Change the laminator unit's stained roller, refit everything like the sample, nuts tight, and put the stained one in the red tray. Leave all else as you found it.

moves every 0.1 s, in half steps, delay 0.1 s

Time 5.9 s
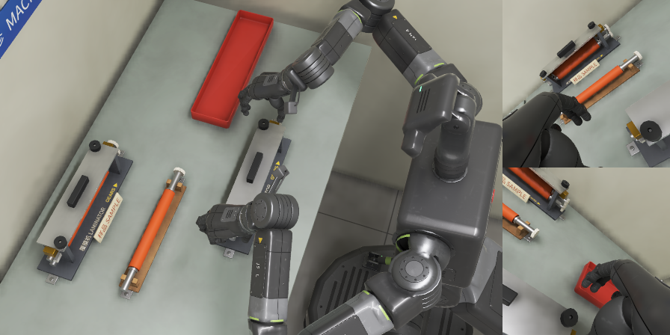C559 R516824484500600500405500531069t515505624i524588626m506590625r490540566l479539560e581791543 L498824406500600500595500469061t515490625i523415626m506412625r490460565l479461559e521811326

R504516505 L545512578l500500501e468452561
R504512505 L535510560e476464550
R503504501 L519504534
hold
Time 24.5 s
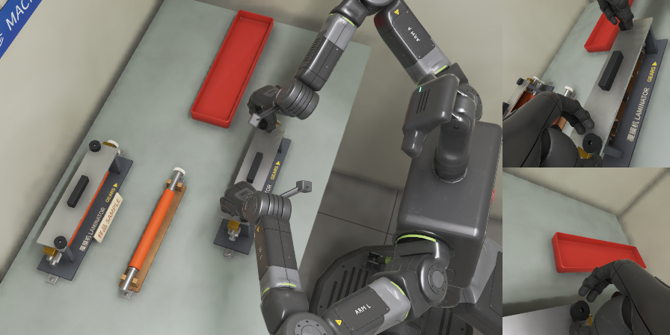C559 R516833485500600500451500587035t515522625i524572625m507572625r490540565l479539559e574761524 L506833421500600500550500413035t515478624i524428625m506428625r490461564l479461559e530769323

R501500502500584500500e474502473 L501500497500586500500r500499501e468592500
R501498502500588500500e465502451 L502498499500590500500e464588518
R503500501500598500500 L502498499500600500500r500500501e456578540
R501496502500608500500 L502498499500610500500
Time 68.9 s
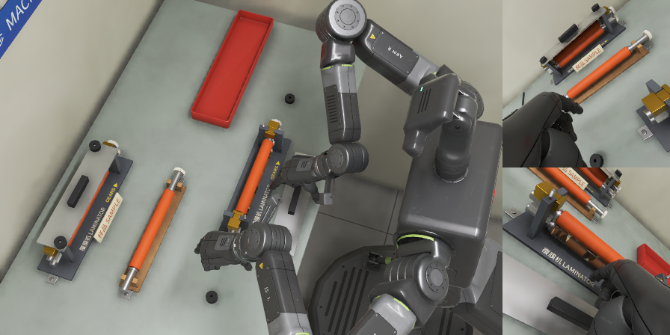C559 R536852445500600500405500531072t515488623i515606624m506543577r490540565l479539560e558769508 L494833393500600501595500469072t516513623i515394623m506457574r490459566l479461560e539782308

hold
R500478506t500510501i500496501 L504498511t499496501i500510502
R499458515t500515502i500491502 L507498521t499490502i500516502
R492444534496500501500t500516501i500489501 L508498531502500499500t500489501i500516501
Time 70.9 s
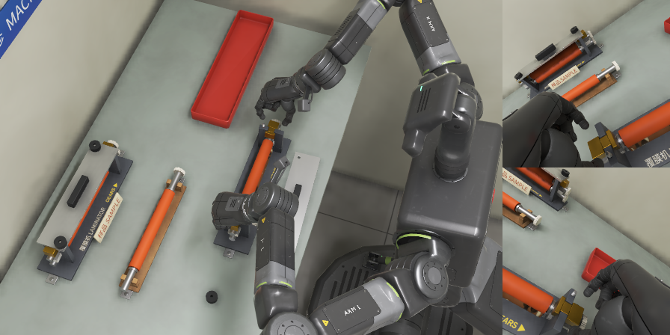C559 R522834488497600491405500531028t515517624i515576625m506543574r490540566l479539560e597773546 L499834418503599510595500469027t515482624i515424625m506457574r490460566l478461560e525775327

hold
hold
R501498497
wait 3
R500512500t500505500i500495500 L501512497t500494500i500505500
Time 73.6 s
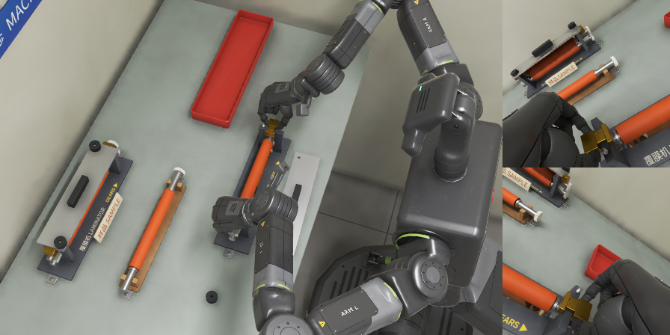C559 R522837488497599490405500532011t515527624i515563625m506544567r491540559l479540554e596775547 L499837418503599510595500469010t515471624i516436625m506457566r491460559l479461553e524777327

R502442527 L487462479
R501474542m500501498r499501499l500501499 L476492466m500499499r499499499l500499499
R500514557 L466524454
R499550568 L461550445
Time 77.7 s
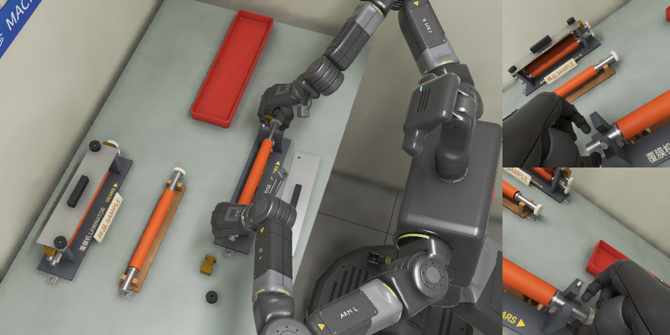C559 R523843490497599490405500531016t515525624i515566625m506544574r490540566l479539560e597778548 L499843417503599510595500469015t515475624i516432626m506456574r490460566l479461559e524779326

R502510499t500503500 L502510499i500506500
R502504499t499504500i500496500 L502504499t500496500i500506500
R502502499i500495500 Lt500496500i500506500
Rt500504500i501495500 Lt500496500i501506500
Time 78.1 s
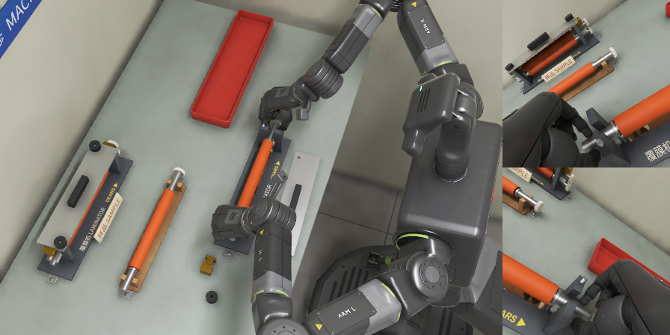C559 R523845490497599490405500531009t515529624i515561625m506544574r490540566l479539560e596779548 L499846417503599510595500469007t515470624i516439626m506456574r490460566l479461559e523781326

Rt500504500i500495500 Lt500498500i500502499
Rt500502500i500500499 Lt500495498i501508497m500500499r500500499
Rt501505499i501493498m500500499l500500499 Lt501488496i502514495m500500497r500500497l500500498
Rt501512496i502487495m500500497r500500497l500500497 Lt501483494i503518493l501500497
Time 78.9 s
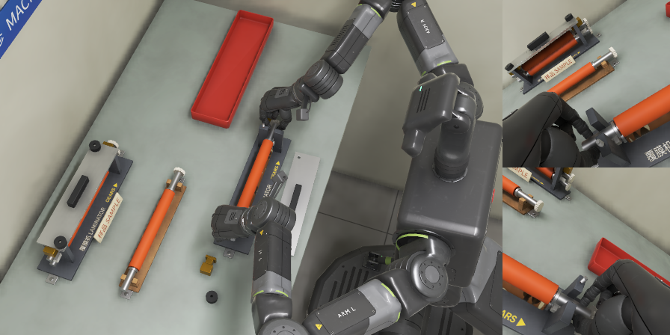C559 R522846490497599490405500531004t515532624i516557625m506544571r491540563l479539557e596779548 L498846417503599510595500469004t515468624i516442625m506456570r490460561l479460556e523781326

Rm500500497r500500497l500500498 Lm500500497r500500497l500500498
Rm500500497r499500497l500500498
R502494499 L502494499m500500497r500499498l500499498
R502488499m500500497r500501498l500501498 L502488499
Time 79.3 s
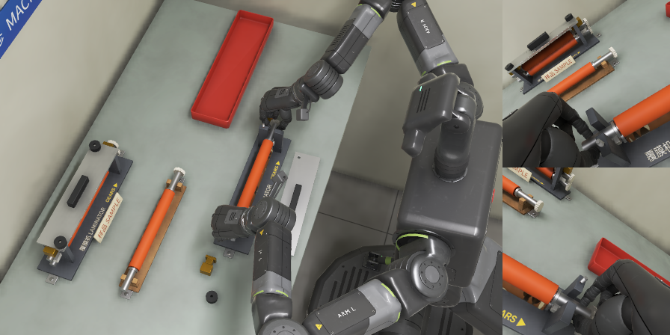C559 R522846490497599490405500531004t515532624i516557625m507544567r490540559l479539554e596779548 L498846417503599510595500469004t515468624i516442625m506456567r490460558l479460553e523781326

R502470499 L502470499
R502452499i503483494m500500497r500501498 L502452499m500500497r499499499l500499499e511474494
R502434499r499501499l500501499 L502436499
R498428501 L498428501
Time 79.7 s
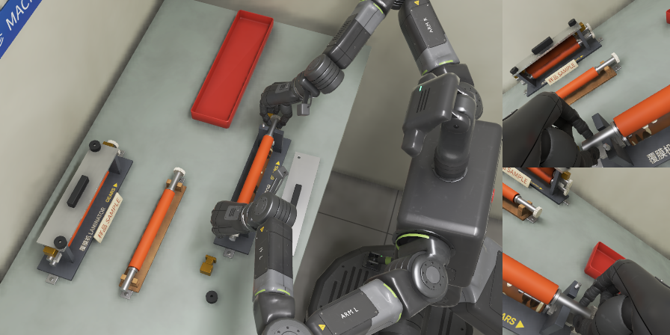C559 R523839490497599490405500531004t515532624i516557625m507544564r490541557l479540552e597777548 L498839416503599510595500469004t515468624i516442625m507455564r490459557l478459552e525779325

R488432502 L488430502t502484495r500499499
R474442504m500501499r500501499l500501499e496472487 L474440504
R458470506 L456470506
R444502508 L442502509e489502516
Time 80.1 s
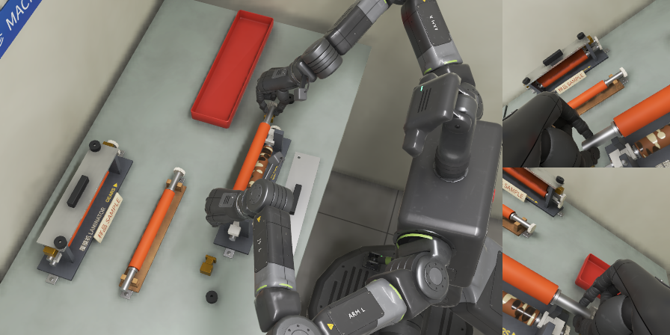C559 R519827491497599490405500531004t515532624i516557626m507545563r490542556l478542551e599772546 L495827417503599510595500469004t515468624i516443625m507456563r490458556l478458551e527773325

R434540511 L434540511e480516521
R430564512 L430564512e474528523
R438582510501500502500 L438582510e471538526
R448588509 L447590507
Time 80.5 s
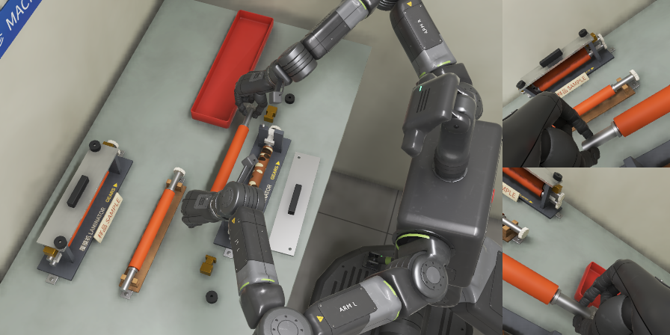C559 R505836493498599490405501531005t515532624i516557626m507545563r490542556l478542551e590774543 L481836420503599510595500469004t515468624i516442625m507456563r490458556l478458551e523776330

R462592506 L464592506
R474586504 L476586504e480540521
R488566502 L488566502e486530515
R498542501 L498542501e492522507
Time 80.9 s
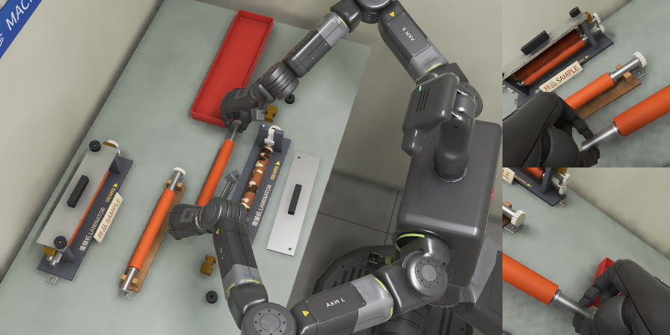C559 R497855494497599490405501531005t515532624i516557626m507545563r490542556l478542551e581782541 L473855421503599510595500469004t516468624i516442625m507456563r490458556l478458551e518785334

R504518499 L502518499e496510506
hold
hold
hold
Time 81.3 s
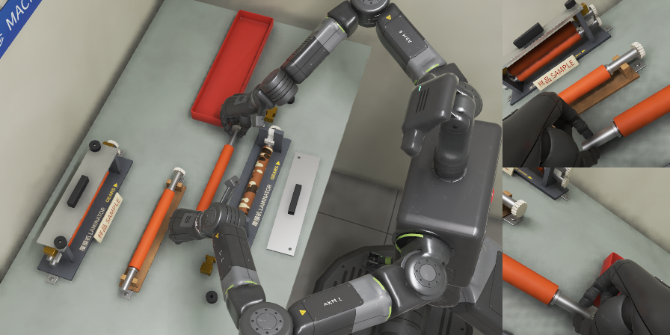C559 R497859494497599490405500531005t515532624i516557626m507545563r490542556l478542551e580786541 L473859421503599510595500469004t516468624i516443625m507456563r490458556l478458551e517787335

hold
R500500500t500508498i501491497 L502500499t501492498i502509497
R502500499t500499500i500499500 Lt499500500i500501500
Ri500501500 L502498499t500501500i500499500
R502498499t500499500i500502500 Lt500501500i499498500
R503496501t500499500i500502500 L502496499t500502500
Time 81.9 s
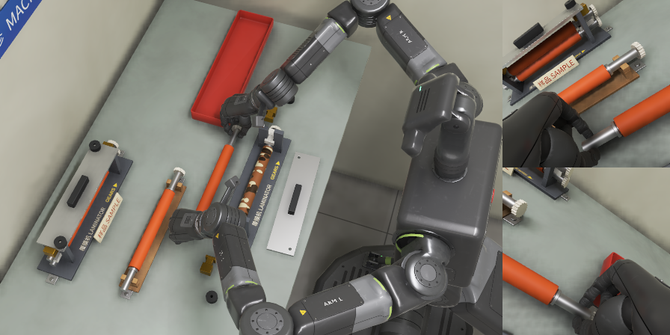C559 R497859494496599490405500531007t515530624i516558626m507545563r490542556l478542551e580786541 L473859421503599510595500469006t515469624i516441626m507456563r490458556l478458551e517787335

R503488501t500497500i500503500 L502490499t500503500i499498500
R502466499t500492500i499511500m500498503r500500503l500499503 L502474499t500508500i499490500m500501504r500501504l500501502
R504440499t500487500i499515499m500499503r500499504e509464497 L504460499t500513500i500485500l501503503
R512416498i499513499m500499507r500498508l501498506 L510454499i500487499m500501508r500503504l501502505
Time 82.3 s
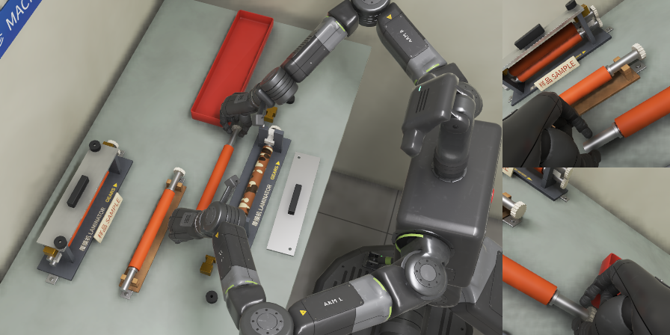C559 R497856494497599490405500531012t515526624i516563626m507545563r490542557l478542551e580785541 L473857421503599510595500469012t515473624i515437626m507456563r490458557l478459552e517787335

R523404494t500495500m500500506l500499503 L516452499t500505500m500500505r500501505
R543408490i500503500m499500506l500500503 L532456496t500501500i500497500m500500506
R563420488m499500505r500500502l500500502 L551460494m500500504r500499503l500500502
R577446485r500500502 L565468491r500500502l500500502e515480480
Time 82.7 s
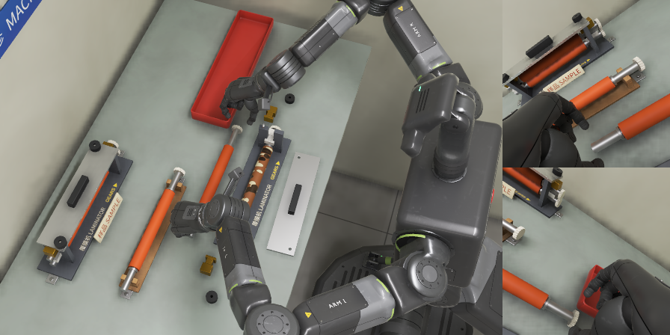C559 R502839493496599490405500531028t515517624i515576625m507544571r490540564l478540557e586776542 L476848420503599510595500469027t515483624i515424625m507457571r490460563l479461557e519783332

R581472484 L573472491r500500502
R575506484l501500501 L575482490l500500502
R561536486 L571490491
R539550491l500499501 L555494495
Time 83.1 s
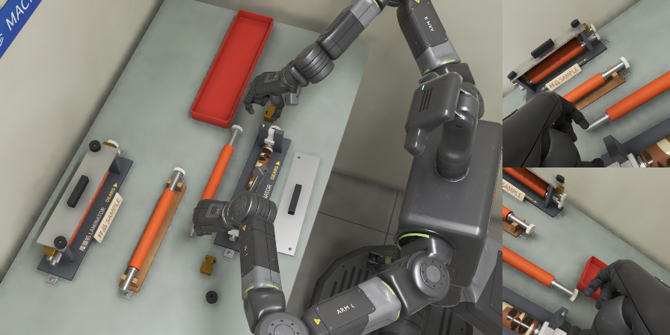C559 R517832490496599490405499531028t515517624i515576625m506544574r490540566l478540558e596773546 L490843418502599510595501469027t515483624i515424626m507457574r490460566l479461559e522780328

R520548496l500499501 L540496495e506492498
R508532499e494514500 L522496497
Re497502499 L510496499
R502496499
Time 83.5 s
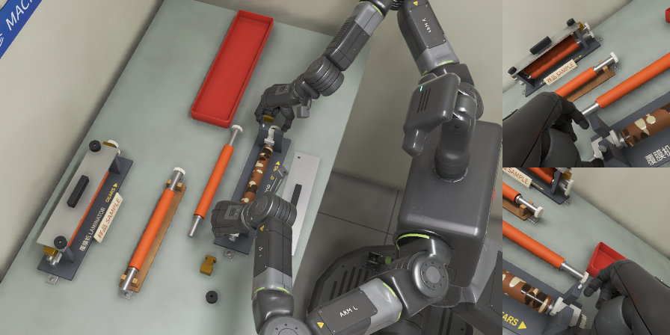C559 R522842489497599490405500531028t515517624i515576625m506544574r490540566l478539560e596777547 L499842417503599510595501469027t515483624i515424626m507457574r490460566l478461560e524779327

hold
hold
R502512499500502500500t500505500i500496500 L502514499499498498500t500495500i500505500
R501526497502504499500 L502526499499496498500
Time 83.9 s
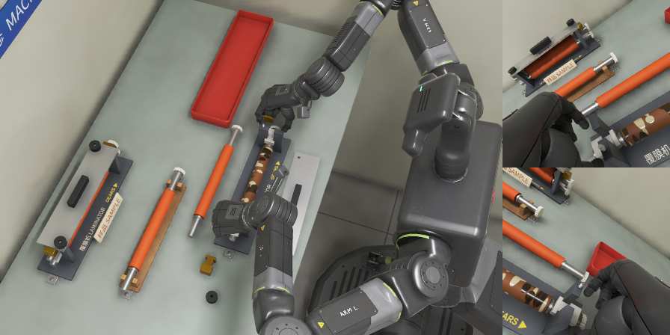C559 R522842489497599490405500531028t515517624i515576625m506544574r490540566l478539560e596777547 L499842417503599510595500469027t515483624i515424626m507457574r490460566l478461560e524779327

R501528497502504499500i500496500 L502530499i500505500
R502522499500502500500t500504500i500496500 L502522499t500496500i500506500
R502512499i500496500 L502512499
R502508499t500504500i500496500 L504506499t500496500i500506500
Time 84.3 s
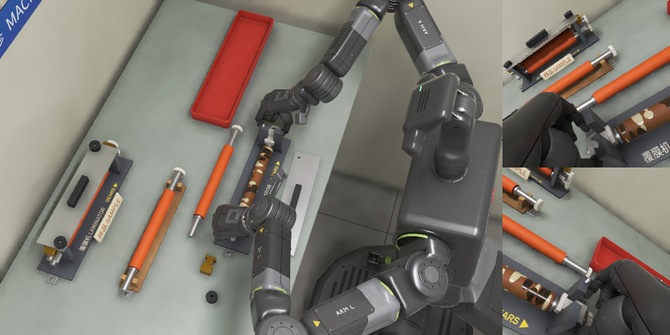C559 R522847489497599491406500533021t515522624i515572625m506544574r490540566l478539560e594779547 L499847417504599510596499470019t515478624i515430626m507457574r490460566l478461560e522781328

R502502499t500504500i500496500 L502502499t500496500i500506500
Rt500504500i500496500 Lt500496500i500506500
Rt500504500i500496500 Lt500499500i500501500
Rt500504500i500496500 Lt500495499i501506498l501500499
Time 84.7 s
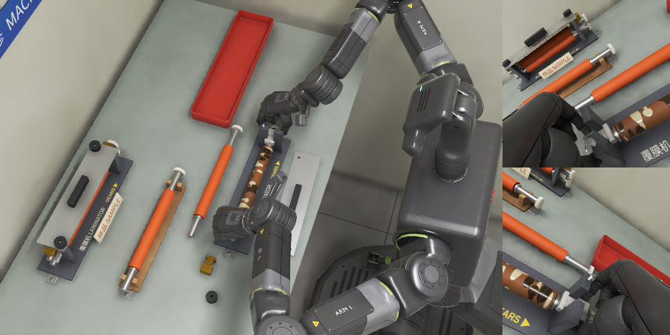C559 R522848489497599490406500533014t515527624i516568625m506544574r490540566l478539560e593780547 L499848417504599510596499470013t515474624i515436626m507457574r490460566l478461560e522782328

Rt500499500i500496500 Lt501490497i502511496m500500497r500500498l501500497
Rt500503499i500497499 Lt501486496i502515495r500500497
Rt501509498i501492498m500500498r500500498l501500498 Lt501486496m500500497r500500497l501500497
Rt502516496i502488496m500500497r500500497 Lm500500497r500500497l501500497
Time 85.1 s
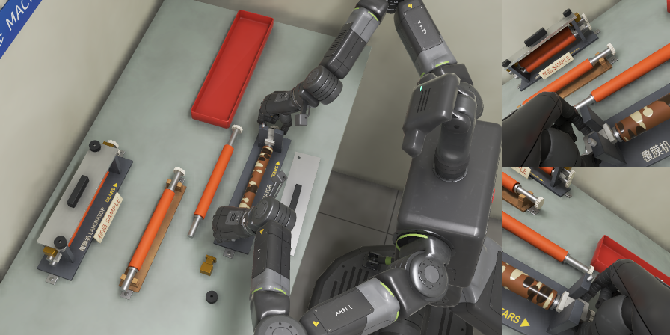C559 R522848489497599490406500533013t515527624i516565626m506544574r490540566l478539560e593780547 L499849417504599510596499470011t516473624i516437625m507457572r490460564l479461558e522782328

R502494499l501500497 L502494499m500500497r500500497
R502480499t501515496i501487496m500500497r500500497 L502480499m500500497r500500497l500500498
R502460499m500500497r500500497l501500497 L502460499m500500497r500500497l500500498
R502444499m500500497r500500497 L502442499e513470494
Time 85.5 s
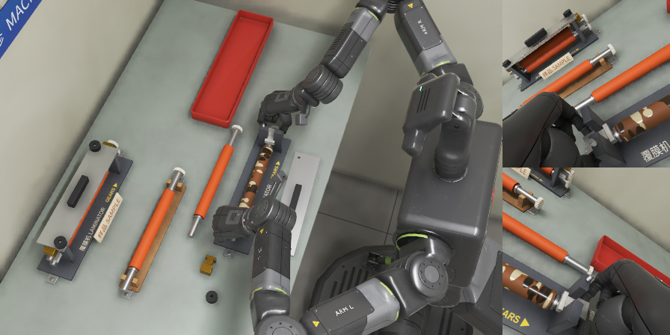C559 R522847489497599490406500533010t515529624i516565625m506544571r490540563l479539557e594779547 L499847417504599510596499470011t515473624i515437625m507457568r490460560l479461555e522781328

R502436499m500500497r500500497l500500498 L502436499m500500497r500499498l500499498e515466493
R503430503m500500497r500500497l500500498 L503432495
R507426508e529466499 L502428487
R516442518m500500497r500501498l500501498e538480506 L502440474m500499498r499499499l500499499
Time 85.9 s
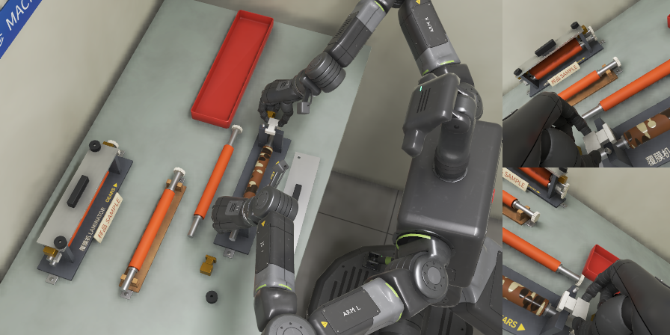C559 R523835489496599490406500533010t515529624i515565625m506544567r490540559l479539554e597774547 L499835417503599510596500470011t515473624i515437625m507457565r491460558l479460552e525775326

R527470531e547502516 L503470459
R538512546 L502512442500502500500
R543550555500498500500m500501498r500501499l500501499 L502550430m500499499r500499499l500499499
R544576557 L502576428
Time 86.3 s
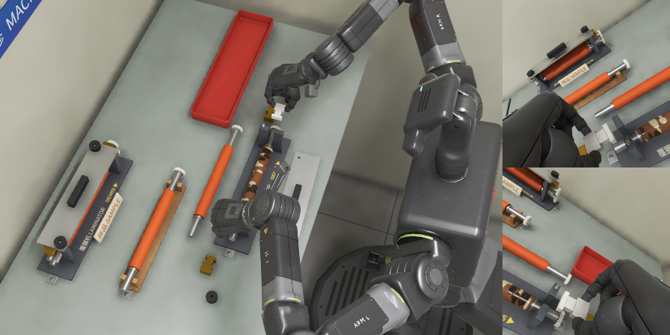C559 R527829495496599490406500533010t515529624i515565625m506544564r490540558l479540552e607774550 L499829409503599510595500470012t515473624i515437625m507456563r490459557l478459551e531776318

R543590553500498500500 L503590432
R538592546r499501499l500501499 L502592442500502500500r500498499
R531594538e542548512 L503594453e530544465
R521582525e523532505 L502582468e519530481
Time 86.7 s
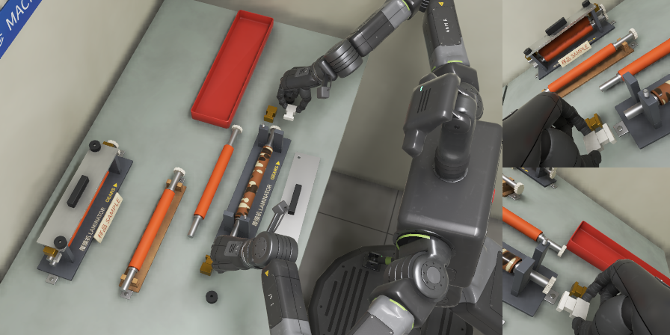C559 R536846506497599490405500532011t515529624i515565625m506545563r490541557l478541551e620788555 L499846396504599510595500469012t515473624i515437625m507455562r490458556l478458551e539789306

R510560511r500502499e505524503 L503560484e504518494
R503534503e499516503 L503534495
R502514499 L500514500
hold
